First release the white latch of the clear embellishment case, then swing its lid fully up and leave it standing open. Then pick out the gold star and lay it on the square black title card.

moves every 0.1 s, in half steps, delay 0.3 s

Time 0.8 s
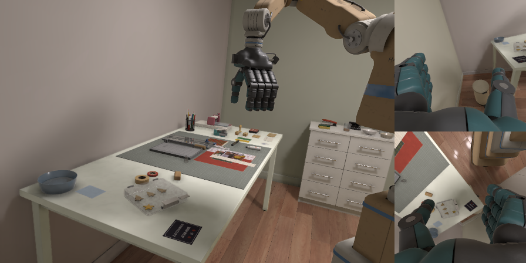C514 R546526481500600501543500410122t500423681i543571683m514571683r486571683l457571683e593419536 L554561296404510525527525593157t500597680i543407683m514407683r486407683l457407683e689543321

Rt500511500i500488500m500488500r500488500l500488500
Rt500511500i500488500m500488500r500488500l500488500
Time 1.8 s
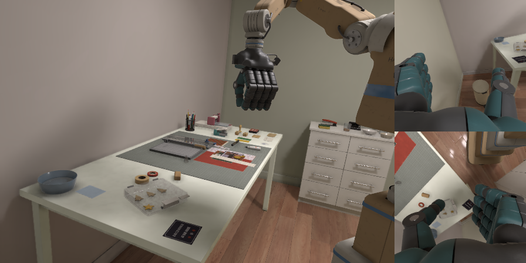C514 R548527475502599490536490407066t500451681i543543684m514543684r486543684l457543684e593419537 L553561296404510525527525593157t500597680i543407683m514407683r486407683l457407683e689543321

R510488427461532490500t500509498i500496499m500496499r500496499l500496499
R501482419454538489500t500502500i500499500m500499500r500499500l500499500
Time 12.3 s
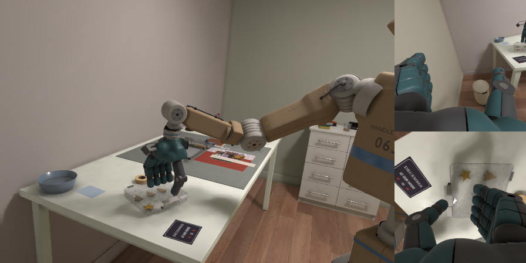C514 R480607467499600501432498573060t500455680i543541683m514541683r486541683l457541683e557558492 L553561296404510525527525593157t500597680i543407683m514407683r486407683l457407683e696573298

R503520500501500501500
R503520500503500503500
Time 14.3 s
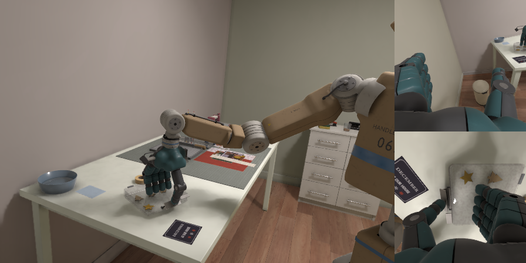C514 R480613466497600504433495574076t500448680i543549683m514549683r486549683l457549683e558562489 L554561295404510525527525593157t500597680i543407683m514407683r486407683l457407683e695573299

R510522502501498504500i500498500m500504500l500505500
R508522503504498507500i500495500m500502500r500502500l500503500
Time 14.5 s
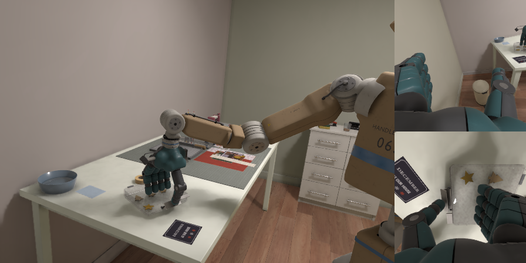C514 R481613465497600504433495574082t500447680i543554684m514554684r486554684l457554684e559562490 L553561295404510525527525593157t500597680i543407683m514407683r486407683l457407683e695573299

R507524504505500509500i500494500m500501500r500501500l500501500
R506522503505500509500t500505500i500498500m500499500r500501500
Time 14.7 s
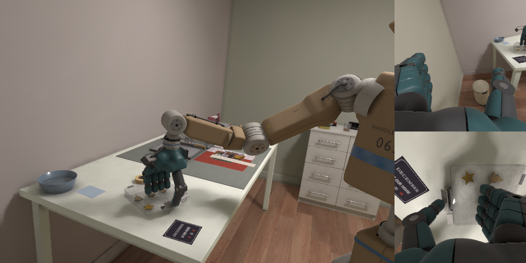C514 R481614465495600507432491573085t500446680i543557684m514557684r486557684l457557684e560565489 L553561296404510525527525593157t500597680i543407683m514407683r486407683l457407683e696573299

R504520504504500507500r500499500l500499500
R503518506503500506500m500498500r500498500l500498500
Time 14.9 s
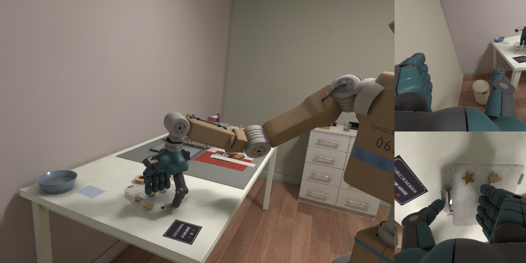C514 R481615465491599511433485572086t500446680i543557684m514557684r486557684l457557684e562567488 L554561295404510525527525593157t500597680i543407683m514407683r486407683l457407683e696573298

R503516506500500503500
hold
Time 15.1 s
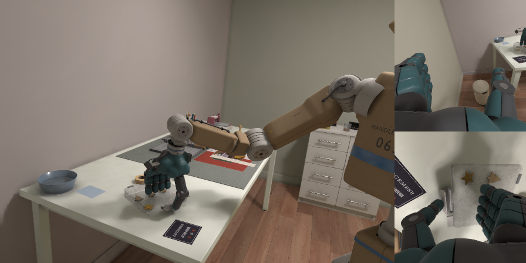C514 R482616464487598515433480572087t500445680i543558684m514558684r486558684l457558684e564569487 L554561295404510525527525593157t500597680i543407683m514407683r486407683l457407683e696573298

hold
R508506506500500503500
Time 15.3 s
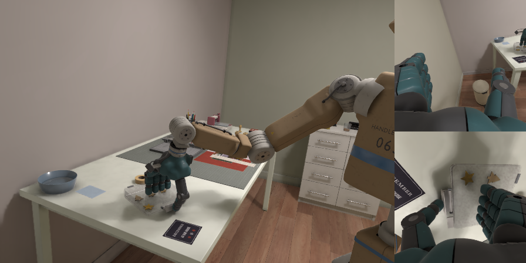C514 R482616464484597518434476571088t500445680i543558683m514558683r486558683l457558683e565570487 L554561295404510525527525593157t500597680i543407683m514407683r486407683l457407683e696573298

R514502503504498507500t500504500i500498500
R520494503505496509500t500499500i500499500m500499500r500499500l500499500
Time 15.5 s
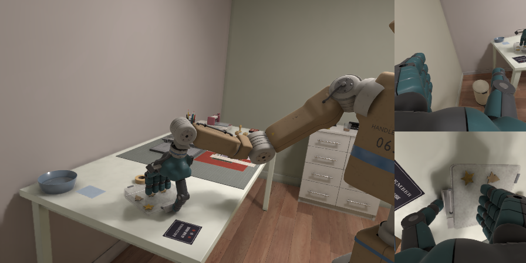C514 R482617464484597518434476571088t500445680i543558683m514558683r486558683l457558683e565570487 L554561295404510525527525593157t500597680i543407683m514407683r486407683l457407683e696573298

R523486501508496509500t500494500
R520484501510496510500t500493500
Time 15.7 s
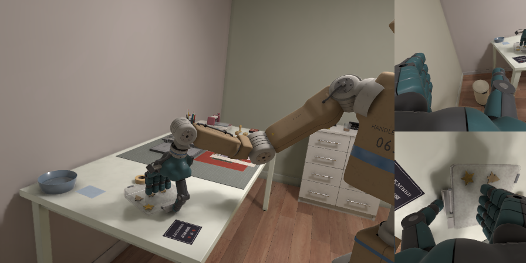C514 R483617464482596520434473570085t500446680i543557684m514557684r486557684l457557684e566572487 L553561296404510525527525593157t500597680i543407683m514407683r486407683l457407683e696573298

R518488502508494509500
R518492505508490512500
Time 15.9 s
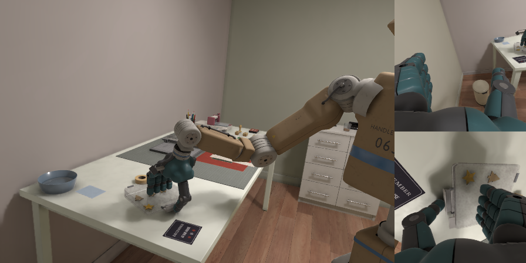C514 R485616464478595522434469568086t500446680i543557684m514557684r486557684l457557684e569575487 L553561296404510525527525593157t500597680i543407683m514407683r486407683l457407683e696573298

R521496510510488513500
R525498512511484514500
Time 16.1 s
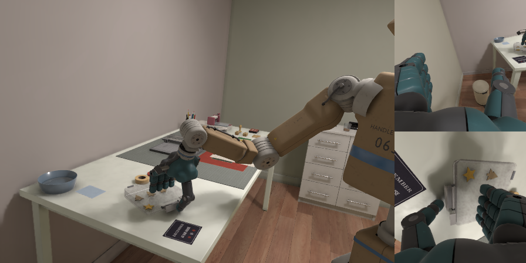C514 R486615464475594525434465566089t500442680i543557684m514557684r486557684l457557684e571577487 L554561296404510525527525593157t500597680i543407683m514407683r486407683l457407683e696573298

R527496513512482516500
R527496513512484516500
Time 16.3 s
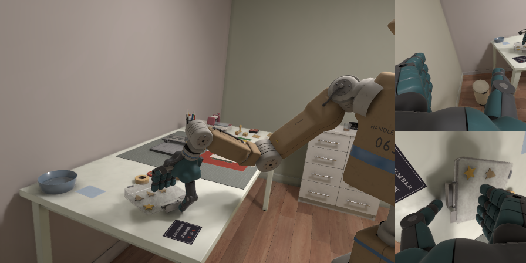C514 R488614465470592526433460562090t500441680i543557684m514557684r486557684l457557684e576580489 L553561296404510525527525593157t500597680i543407683m514407683r486407683l457407683e696573298

R522498512512488513500
R515500510508492509500
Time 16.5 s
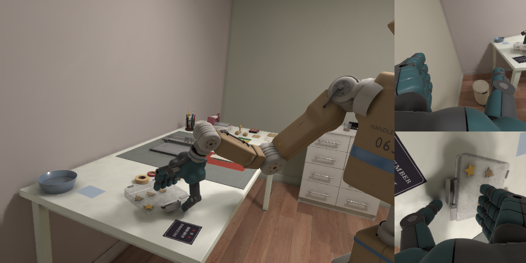C514 R490614466463588528431453556091t500440680i543557684m514557684r486557684l457557684e581584490 L554561296404510525527525593157t500597680i543407683m514407683r486407683l457407683e696573298

R507500510506494506500
R500502514506494506500t500498500
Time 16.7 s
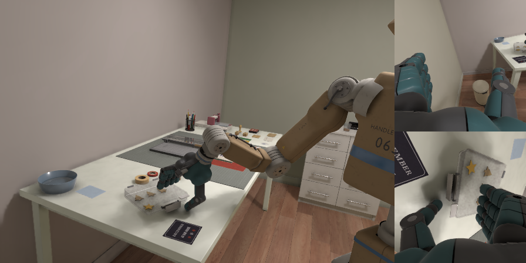C514 R493613468455584530431446548090t500441680i543557684m514557684r486557684l457557684e586587491 L554561296404510525527525593157t500597680i543407683m514407683r486407683l457407683e696573298

R494502520506496506500
R487502524504498504500
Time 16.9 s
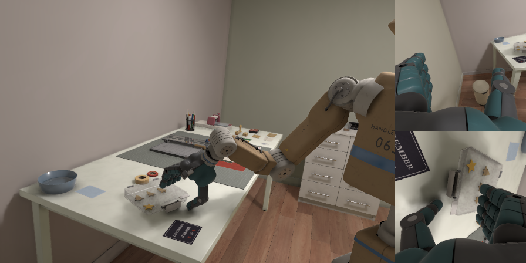C514 R494613468452582530431443546090t500441680i543557684m514557684r486557684l457557684e588588492 L554561295404510525527525593157t500597680i543407683m514407683r486407683l457407683e696573298

R480502525503500503500
R478498523503500503500t500497500
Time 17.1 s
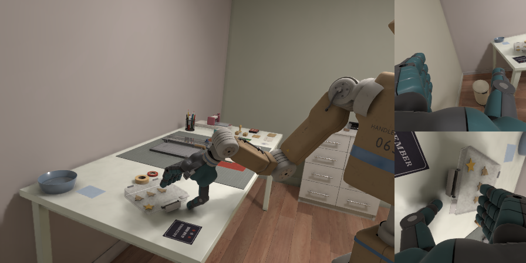C514 R494613469450581531432441543090t500441680i543557684m514557684r486557684l457557684e589589493 L554561295404510525527525593157t500597680i543407683m514407683r486407683l457407683e696573298

R481492521501500504500
R488478514
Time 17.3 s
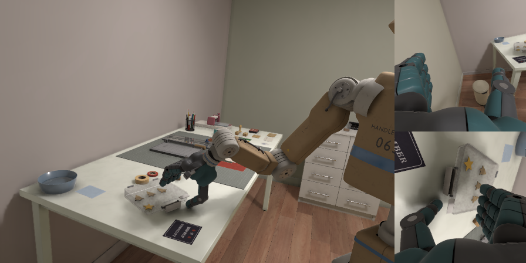C514 R492612471449580531432440542090t500441680i543557684m514557684r486557684l457557684e589588495 L554561296404510525527525593157t500597680i543407683m514407683r486407683l457407683e696573298

R496462507
R498448504501500501500
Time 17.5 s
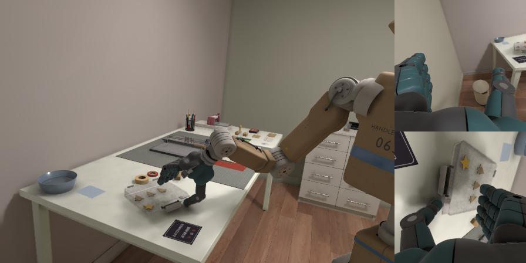C514 R490612473449580532432439542091t500440680i543557684m514557684r486557684l457557684e588587497 L553561296404510525527525593157t500597680i543407683m514407683r486407683l457407683e696573298

R498444507
R495438510t500501500
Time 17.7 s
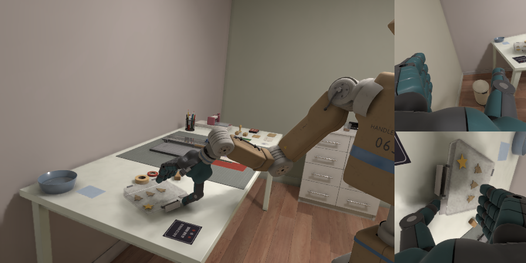C514 R489610475448579532433439542093t500438680i543557684m514557684r486557684l457557684e586585498 L553561296404510525527525593157t500597680i543407683m514407683r486407683l457407683e696573298

R488430514
R485428519
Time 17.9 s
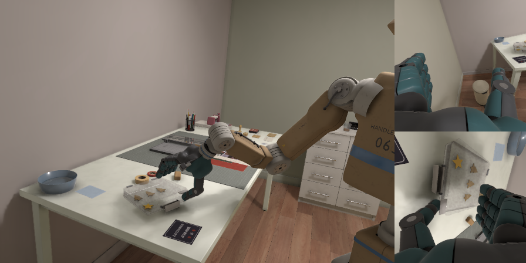C514 R488603475447579532433438542093t500438680i543557684m514557684r486557684l457557684e583583499 L553561296404510525527525593157t500597680i543407683m514407683r486407683l457407683e696573298

R481428524t500502500
R478432529499500501500
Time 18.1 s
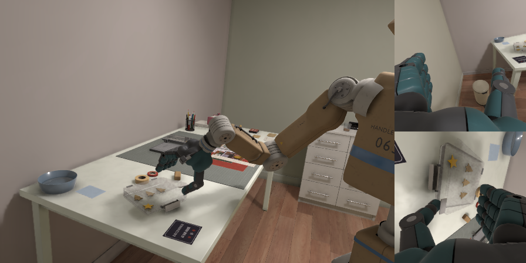C514 R488598476447579532433438542093t500438680i543557684m514557684r486557684l457557684e579579502 L553561296404510525527525593157t500597680i543407683m514407683r486407683l457407683e696573298

R476434533496502501500
R472438537494502503500t500502500
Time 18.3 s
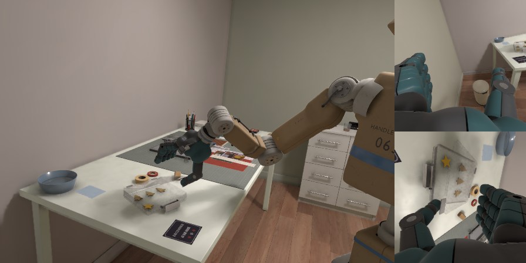C514 R486590478448579532433438542093t500438680i543557684m514557684r486557684l457557684e575574505 L553561296404510525527525593157t500597680i543407683m514407683r486407683l457407683e696573298

R469442540t500502500
R468446544497500503500
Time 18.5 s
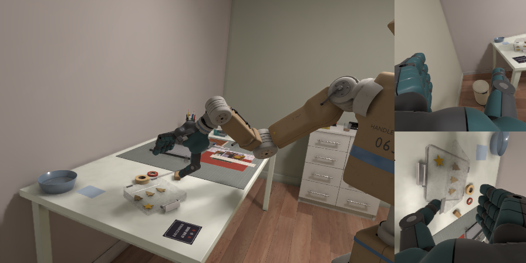C514 R482581482447579531434439543092t500439680i543557684m514557684r486557684l457557684e571567510 L553561296404510525527525593157t500597680i543407683m514407683r486407683l457407683e696573298

R465452547496500504500t500502500
R462458550496500504500
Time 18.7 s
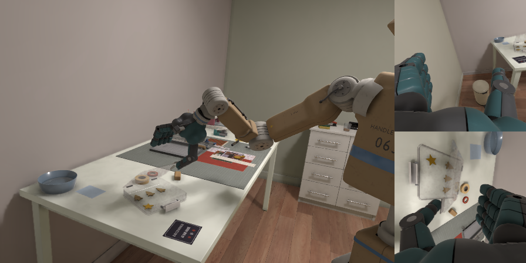C514 R478576486447579530434439544092t500439680i543557684m514557684r486557684l457557684e569560515 L553561296404510525527525593157t500597680i543407683m514407683r486407683l457407683e696573298

R458464551496500504500
R456472553496500504500
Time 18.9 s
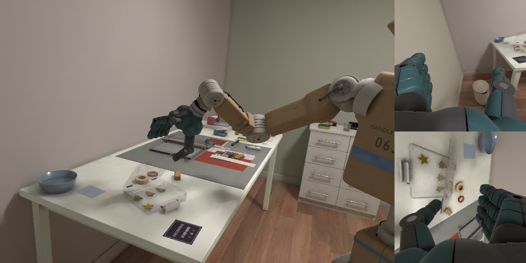C514 R475572490446579530435439545092t500439680i543557684m514557684r486557684l457557684e567554519 L553561296404510525527525593157t500597680i543407683m514407683r486407683l457407683e696573298

R458480554496500504500
R458486554496500504500
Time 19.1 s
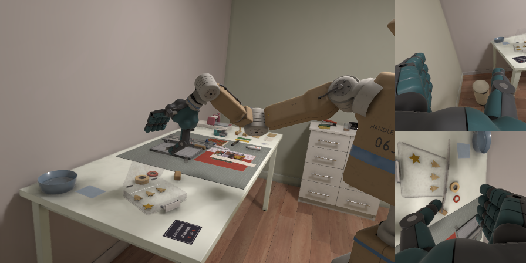C514 R469567497445579528436439546091t500440680i543557684m514557684r486557684l457557684e567548522 L553561296404510525527525593157t500597680i543407683m514407683r486407683l457407683e696573298

R458492551496502504500
R462500544
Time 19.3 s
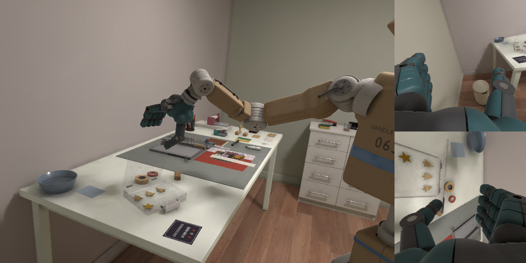C514 R464565503445579527436439547091t500440680i543557684m514557684r486557684l457557684e566544524 L553561296404510525527525593157t500597680i543407683m514407683r486407683l457407683e696573298

R468504539498500504500t500500501
R474506533t500499500
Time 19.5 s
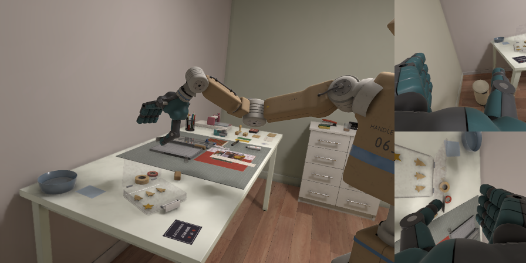C514 R461565507444579526437440549091t500440680i543557684m514557684r486557684l457557684e566542525 L553561296404510525527525593157t500597680i543407683m514407683r486407683l457407683e696573298

R477506531498500504500
R480506525
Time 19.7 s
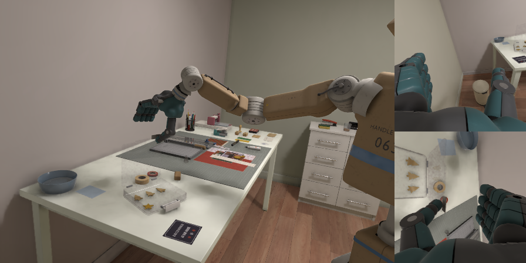C514 R455565513444579525437440550091t500440680i543557684m514557684r486557684l457557684e565540525 L553561296404510525527525593157t500597680i543407683m514407683r486407683l457407683e696573298

R482506522500500503500
R491502511
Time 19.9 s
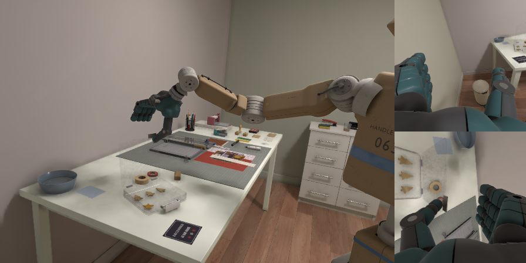C514 R452566516443579524438440550091t500440680i543557684m514557684r486557684l457557684e565540525 L553561296404510525527525593157t500597680i543407683m514407683r486407683l457407683e696573298

hold
R504496499
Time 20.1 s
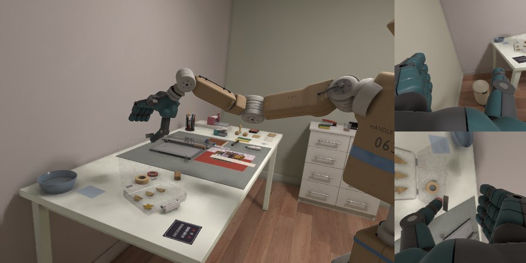C514 R450567519443578524438440550091t500440680i543557684m514557684r486557684l457557684e564540524 L553561296404510525527525593157t500597680i543407683m514407683r486407683l457407683e696573298

hold
hold
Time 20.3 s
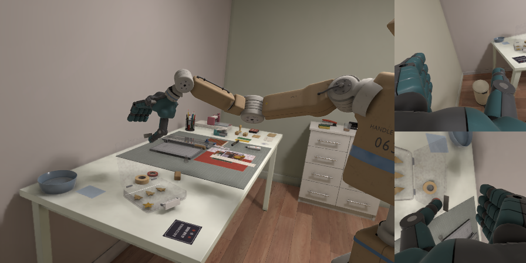C514 R450568519443578524438440550091t500440680i543557684m514557684r486557684l457557684e564540524 L553561296404510525527525593157t500597680i543407683m514407683r486407683l457407683e696573298

hold
R504496499
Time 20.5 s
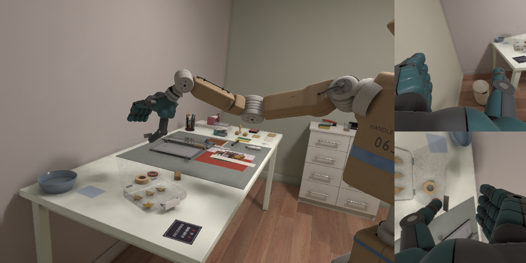C514 R450568519443578524438439550091t500440680i543557684m514557684r486557684l457557684e564540524 L553561296404510525527525593157t500597680i543407683m514407683r486407683l457407683e696573298

R506496497
R506496497
hold
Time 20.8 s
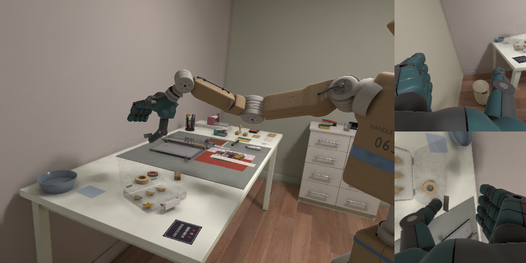C514 R450568519442578524438439550091t500440680i543557684m514557684r486557684l457557684e564540524 L553561296404510525527525593157t500597680i543407683m514407683r486407683l457407683e696573298

hold
R512494486499502499500i500498500m500498500r500498500l500498500
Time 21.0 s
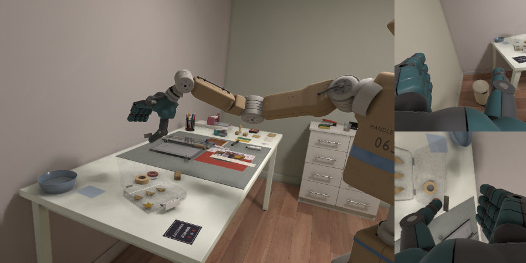C514 R450568519442578524439439550091t500440680i543557684m514557684r486557684l457557684e564540524 L553561296404510525527525593157t500597680i543407683m514407683r486407683l457407683e696573298

R522494471497504497500i500492500m500492500r500492500l500492500
R532492453496508496500i500488500m500488500r500488500l500488500
